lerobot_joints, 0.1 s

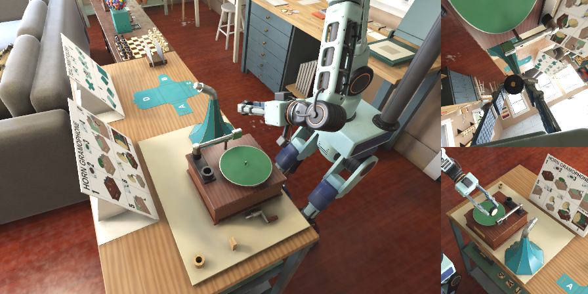R joints 6 21 43 126 -61 93 -15, 381 -45 288, 13 -88 -46, 98 4 19, 48. Torso joints 341. Base. Camera 767 506 794, -32 -62 -72, -90 44 1
{"j1.pos": 5.5, "j2.pos": 20.8, "j3.pos": 43.1, "j4.pos": 126.1, "j5.pos": -61.4, "j6.pos": 92.9, "j7.pos": -15.2, "grip.pos": 35, "t1.pos": 340.7, "forward.pos": 0.0, "left.pos": 0.0, "turn_left.pos": 0.0}

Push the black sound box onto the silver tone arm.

{"j1.pos": 5.2, "j2.pos": 23.8, "j3.pos": 38.4, "j4.pos": 131.2, "j5.pos": -68.7, "j6.pos": 90.2, "j7.pos": 1.3, "grip.pos": 28, "t1.pos": 340.9, "forward.pos": -0.1, "left.pos": 0.0, "turn_left.pos": 0.0}
